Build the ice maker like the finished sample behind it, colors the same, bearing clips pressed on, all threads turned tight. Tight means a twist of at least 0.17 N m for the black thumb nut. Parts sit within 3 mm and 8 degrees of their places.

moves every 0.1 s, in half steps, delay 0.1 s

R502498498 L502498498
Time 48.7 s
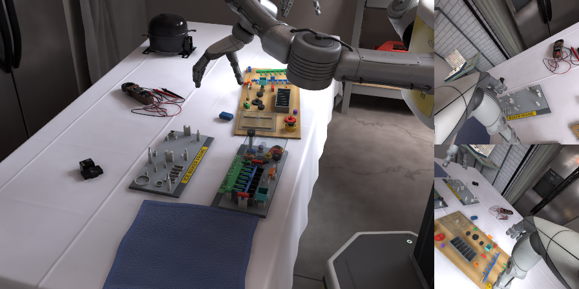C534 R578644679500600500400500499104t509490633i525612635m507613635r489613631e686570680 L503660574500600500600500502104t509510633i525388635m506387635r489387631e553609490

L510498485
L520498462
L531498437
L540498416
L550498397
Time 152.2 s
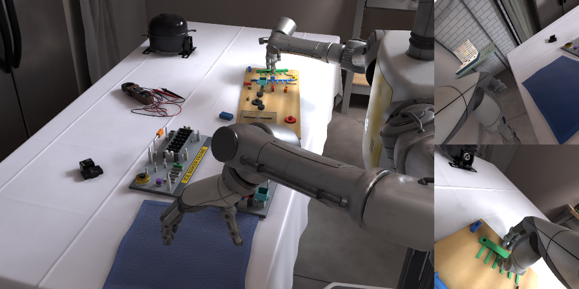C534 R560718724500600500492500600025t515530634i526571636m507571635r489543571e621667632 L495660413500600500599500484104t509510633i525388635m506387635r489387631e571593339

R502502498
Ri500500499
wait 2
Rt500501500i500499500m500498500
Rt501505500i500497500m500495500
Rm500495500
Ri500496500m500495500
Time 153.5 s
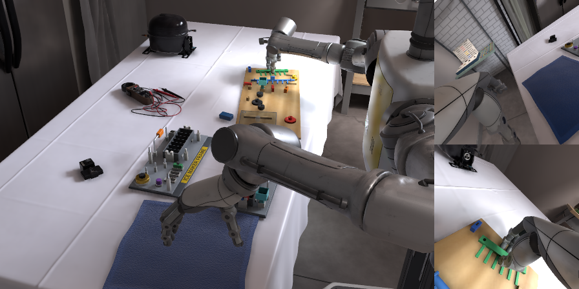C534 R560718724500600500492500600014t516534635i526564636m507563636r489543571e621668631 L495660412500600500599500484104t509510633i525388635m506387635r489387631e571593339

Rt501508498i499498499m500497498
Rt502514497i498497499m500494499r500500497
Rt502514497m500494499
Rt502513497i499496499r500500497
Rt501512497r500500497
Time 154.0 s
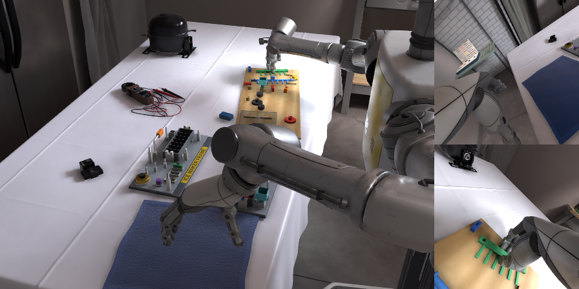C534 R560718724500600500492500600012t516535635i525563636m507562636r489543569e621668631 L495660412500600500599500484104t509510633i525388635m506387635r489387631e571593339

Rt501512497r500500497
Rt501512497m499494497r500500497
Rt501512497r500501497
R502500498
R502486498t501512497r500501497
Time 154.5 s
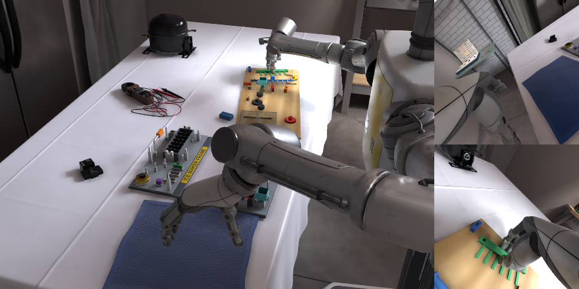C534 R560718724500600500492500600012t516535635i526563636m507562635r489544564e621668631 L495660412500600500599500484104t509510633i525388635m506387635r489387631e571593339

R502468498500498500500
R500442498502488500500
R497426490500474500500t501512497r500501498
R489420473500456500500
R479422453500440500500
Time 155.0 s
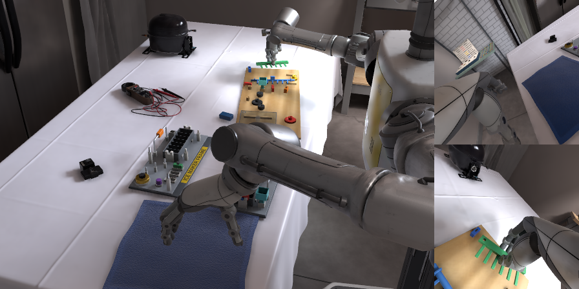C534 R559706723500600500479500598012t516535635i526563636m507562635r489545561e625663633 L495660413500600500599500484104t509510633i525388635m506387635r489387631e571593339

R471436436500434500500t501512497r500501500
R464450426498432500500t501512497
R459466417498432500500t501512496
R456474412498432502500t501512496
R456482412498432502500t501512497
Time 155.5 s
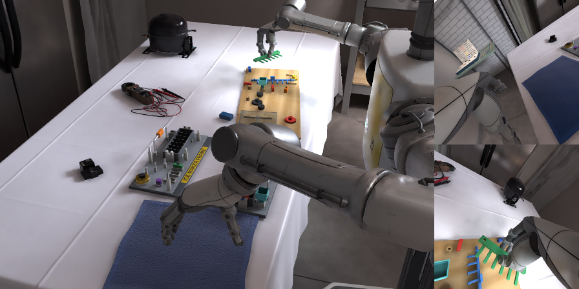C534 R550694705501600501428500570011t516535635i526563636m507562635r489546560e636655634 L495660413500600500599500484104t509510633i525388635m506387635r489387631e571593339

R457488413498430500500t501511497
R458492411498430500500t501511497
R456494410496432500500t501511497
R454496410496432500500t501511497
R456498410498432500500t500511497
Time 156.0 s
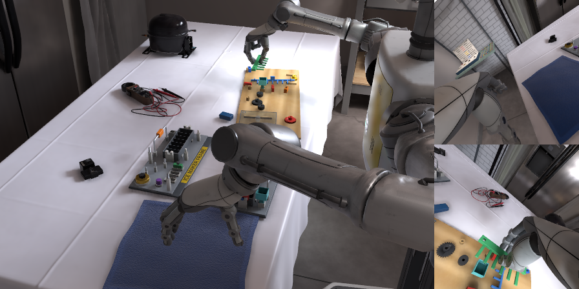C534 R539692683501600501401501516012t516535635i526563636m507562635r489546560e637652634 L495660413500600500599500484104t509510633i525388635m506387635r489387631e571593339

R456498410498432502500t500511497
R456498410498432502500t500511497
R456496412498432500500t500511497
R456496412498432500500t500511497
R456496410498432500500t500511497
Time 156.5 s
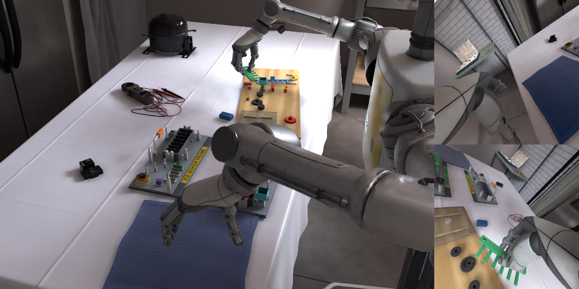C534 R527692661501600501410502457012t516535635i526563636m507562635r489546560e627652636 L495660413500600500599500484104t509510633i525388635m506387635r489387631e571593339

R456498410498432500500t500511497
R456498410498432500500t500511497
R456496410498432500500t500511497
R456496410500432500500t500511497
R456498410500432500500t500511497
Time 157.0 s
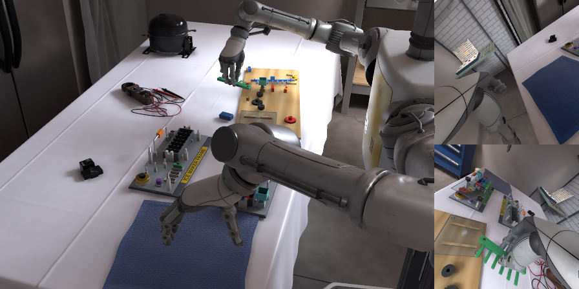C534 R515692638501600502450502413012t516535635i526563636m507562635r489546560e609654637 L495660413500600500599500484104t509510633i525388635m506387635r489387631e571593339

R456498410500432500500t500511497
R456496410500432500500t500511497m500493497e404500481
R456496410500434500500t500511497e405474485
R457496413500434498500t500511497e405456485
R457496413500434500500t500511497e404454479
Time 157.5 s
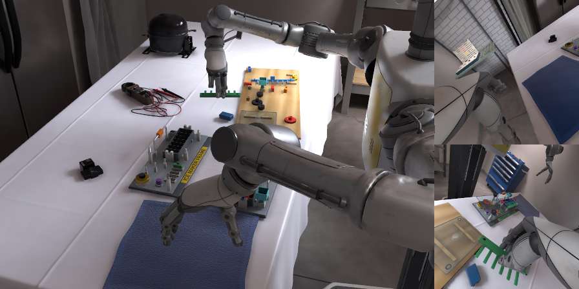C534 R503692615500600503509503400012t516535635i526563636m507562635r489546560e585654633 L495660412500600500599500484104t509510633i525388635m506387635r489387631e571593339

R457498413498434500500t500511497e403456471
R457498413498434500500t500511497e402458463
R459498413500434500500t500511497e398460454
R457498413500434502500t500511497e399458446
R459500413500434502500t500511497e402452441
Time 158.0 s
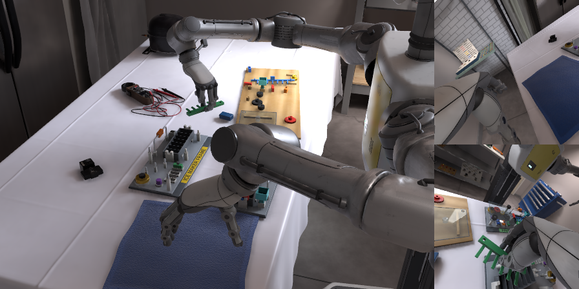C534 R492692593499600502564502424012t516535635i526563636m507562635r489546560e560642626 L495660412500600500599500484104t509510633i525388635m506387635r489387631e572593339

R461508417500434500500t500511497e409458433
R464520426502438500500t500511497e417462430
R476538449502452502500t500511497e436470442
R489550477500468502500t500511497e462484462
R501546494t500511497e482506480
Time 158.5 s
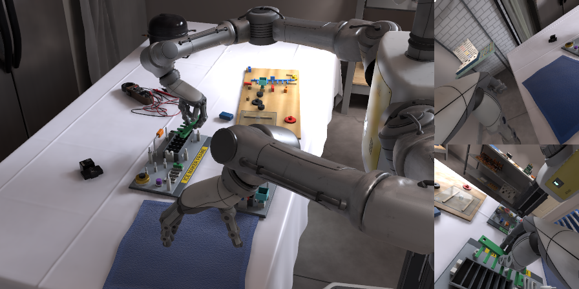C534 R483698575498600502594503465012t516535635i526563636m507562635r489546560e538632610 L495660412500600500599500484104t509510633i525388635m506387635r489387631e572593339

R504534500t500511497e489512489
R504518502t500511497e496512496
R502504502t500511497
R502498500t500511497
Rt500511497
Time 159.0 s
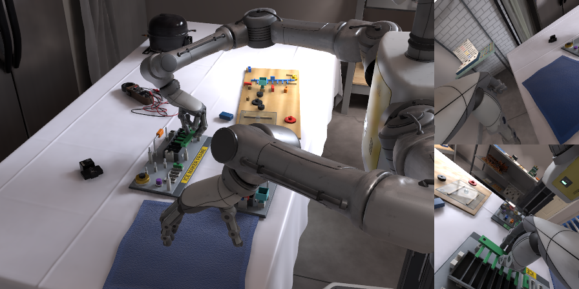C534 R482704575497600501595503469012t516535635i526563636m507562635r489546560e536633608 L495660412500600500599500484104t509510633i525388635m506387635r489387631e572593339

R502498500500498500500t500511497
Rt500511497
Rt500511497
Rt500511497
Rt500511497
Rt500511497
Rt500511497
Rt500511497
R504500502t500511497
R504500504t500511497
Rt500511497
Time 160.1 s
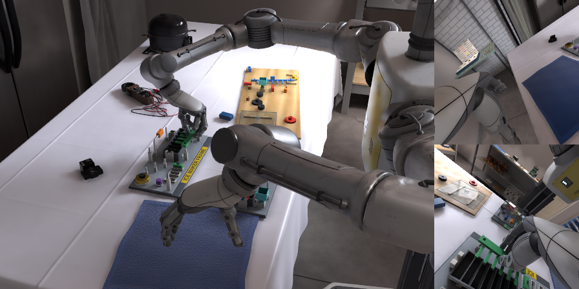C534 R483704575497600501595503470012t516535635i526563636m507562635r489546560e536633608 L495660412500600500599500484104t509510633i525388635m506387635r489387631e572593339

Rt500511497
Rt500511497
Rt500511497
R502502500t500511497
R502506500500496502500t500511497
R502510498500494502500t500511497
R502510498t500511497
R502510500500498500500t500511497
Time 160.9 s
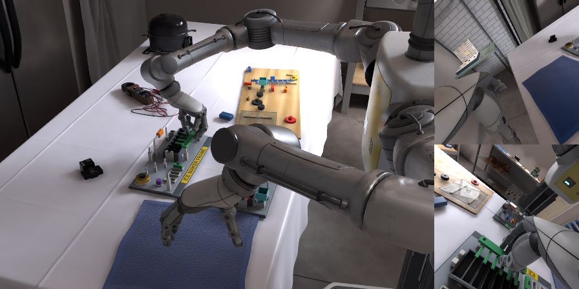C534 R483706575497600501596504472012t516535635i526563636m507562635r489546560e536634608 L495660412500600500599500484104t509510633i525388635m506387635r489387631e572593339

R502510502t500511497
R504510500t500511497
R504510500t500511497
R502510502t500511497
R502510502t500511497
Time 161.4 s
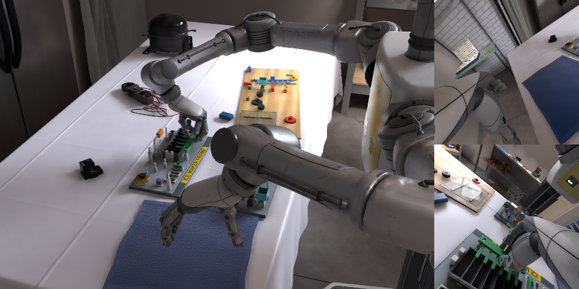C534 R483709575497600501596503473012t516535635i526563636m507562635r489546560e536635607 L495660412500600500599500484104t509510633i525388635m506387635r489387631e572593339

Rt500511497
Rt500511497
Rt500511497i500497499
Rt500511497
Rt500508498i500498499m499495498
Rt500502500i500499500m500499500
Rt500499500i499500500m500501500
